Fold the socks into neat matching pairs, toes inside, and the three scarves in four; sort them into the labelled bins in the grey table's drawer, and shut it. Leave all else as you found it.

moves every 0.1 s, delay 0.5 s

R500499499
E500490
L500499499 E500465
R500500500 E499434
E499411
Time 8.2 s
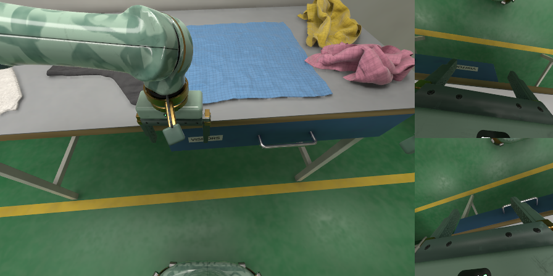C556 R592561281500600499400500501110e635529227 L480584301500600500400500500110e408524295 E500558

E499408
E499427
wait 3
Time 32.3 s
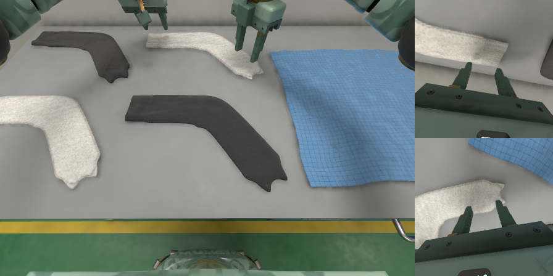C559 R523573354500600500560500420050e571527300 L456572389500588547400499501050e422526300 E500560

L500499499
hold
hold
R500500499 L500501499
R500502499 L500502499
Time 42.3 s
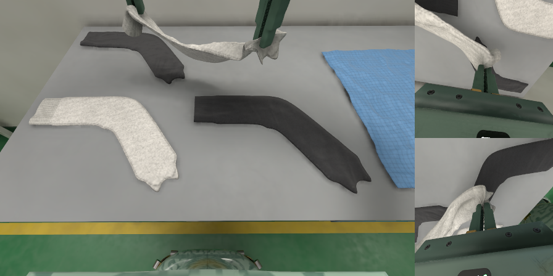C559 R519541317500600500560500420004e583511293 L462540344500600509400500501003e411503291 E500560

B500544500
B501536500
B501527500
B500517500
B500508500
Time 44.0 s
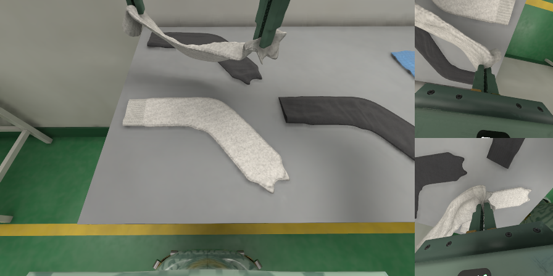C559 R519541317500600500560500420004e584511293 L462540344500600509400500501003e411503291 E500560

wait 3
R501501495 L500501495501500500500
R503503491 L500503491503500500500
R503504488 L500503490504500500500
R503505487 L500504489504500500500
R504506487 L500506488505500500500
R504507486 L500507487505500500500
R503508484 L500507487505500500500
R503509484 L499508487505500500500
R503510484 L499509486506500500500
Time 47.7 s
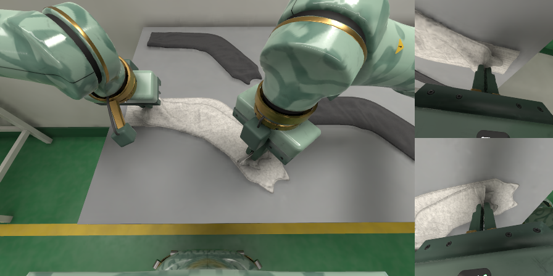C559 R519577283500600500561500420004e589541294 L461575314500589547400500500003e389519284 E500560

hold
R500496500 L500496500
R501491500 L500491500
R501487500e498496501 L500487500
R501486501 L501485501
R501485502 L501484502
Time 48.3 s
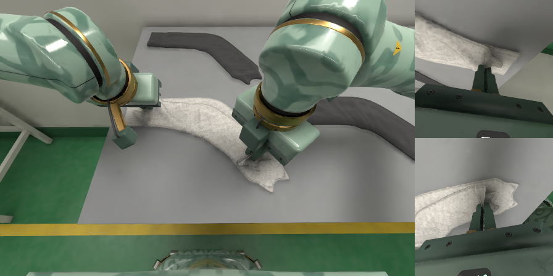C559 R519577283500600500561500420004e589541294 L461576314500588547400500500003e389519284 E500560

R502485502 L502484503
R502487503 L502486503
R503489505 L503489504
R505491508 L505491508
R507493513 L507493514
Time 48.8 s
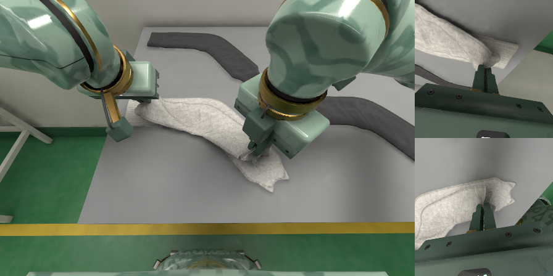C559 R519570283500600500561500420004e588538294 L461569315500588547400500500003e389515283 E500560

R509494517 L509494517
R510495519501500500500 L510495519
R509497516 L508497516
R505500510 L505500510
R501507504 L502507503
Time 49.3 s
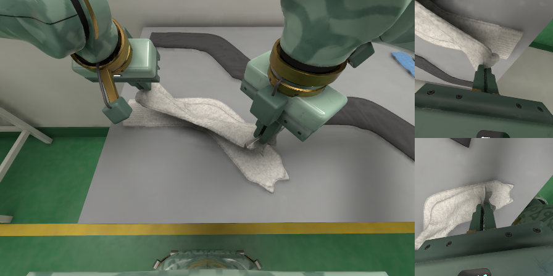C559 R522565288500600499560499420004e591533293 L464563319500588547400500500003e392512284 E500560

R499516499 L500516498
R498519495 L498519496
R497517493 L497517494
R496513490 L496512490e495510499
R494510487 L494509486
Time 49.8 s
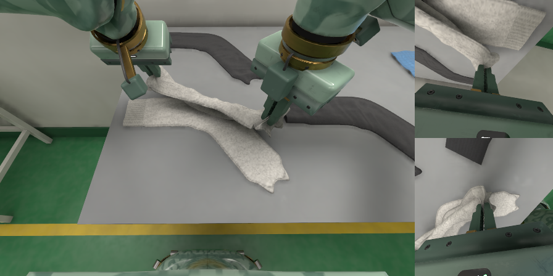C559 R525565295500600500560500420004e595532291 L467564326500588547400500500003e396513287 E500560

R493508486 L493508486
R493507486 L493507487
R494506488 L494506488
R495505489499500500500 L494506488
R495504490 L495505490
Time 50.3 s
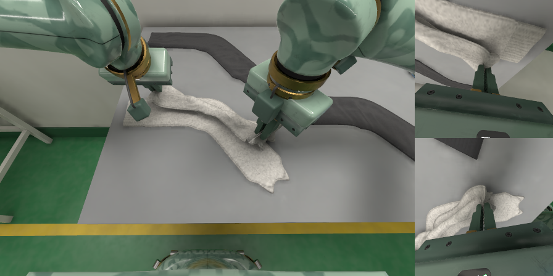C559 R523574291500600500560500420004e594538292 L465572322500588547400500500003e394518287 E500560

R496504491 L496503491
R497502493 L497502494
hold
R500500499 L500500499
hold
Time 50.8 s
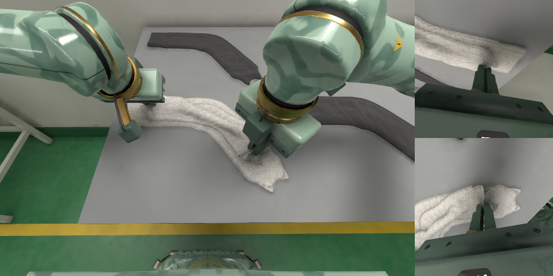C559 R520577285500600500560500420004e590542293 L462576316500588547400500500003e390520285 E500560

hold
R501493500 L500493499500500503500
R501487500 L500487500500499505500
R502483500 L500483501500498506500
R502482501 L500482501500498507500
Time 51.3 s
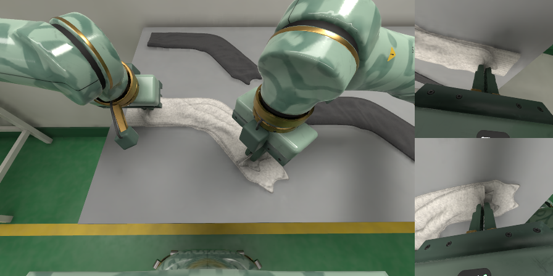C559 R519578283500600500560500420004e589543293 L461577315500588547400500500003e389520285 E500560

R501481503 L500480502500498509500
R501480504 L499480503500498509500
R501481505 L498481505500498510500
R500482506 L497481506500497511500
R500483508 L497482508500497511500
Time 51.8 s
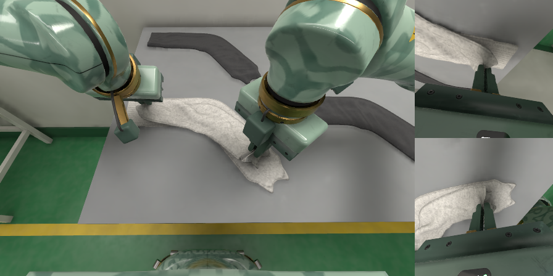C559 R520572283500600500560500420004e589538294 L461570315491588547400491498003e394512286 E500560

R500484509 L496483510501497511500
R499486511 L495484512501497511500
R499487513 L495486513500497511500
R498489513 L495488513500498510500
R498490513 L495489513501498509500
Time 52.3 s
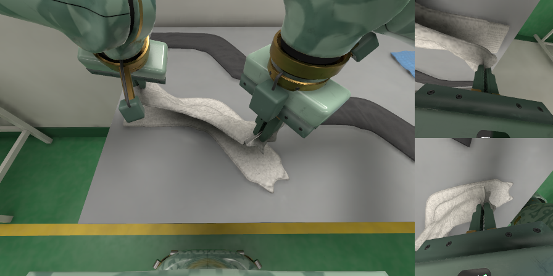C559 R520562287500600499560499420004e589530294 L460560318472584546404472494003e405499287 E500560

R498492512501500500500 L495491512501498508500e512497502
R499494509 L496493510501499507500
R500497505 L498496506
hold
hold
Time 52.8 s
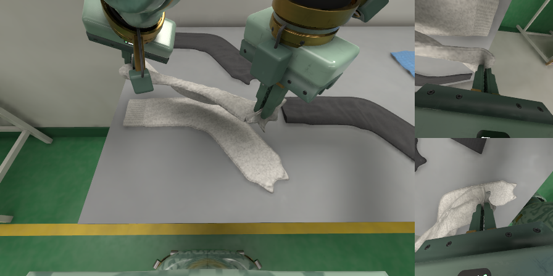C559 R519555294500600499560499420004e588524294 L457553326454577545412454489003e414492286 E500560

hold
hold
hold
hold
hold
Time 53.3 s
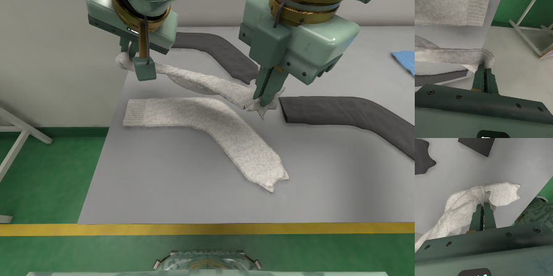C559 R519553297500600500560500420004e588522294 L456551328449574545415449488003e417492287 E500560

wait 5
R500500506 L501501506
R500500512 L502502513
R500501515 L502502515500500499500
R500501515 L501502514
R500502513 L501502514500500499500
R500503512 L501503512500500499500
R500503510 L501503509
R499503506 L500504505500501499500
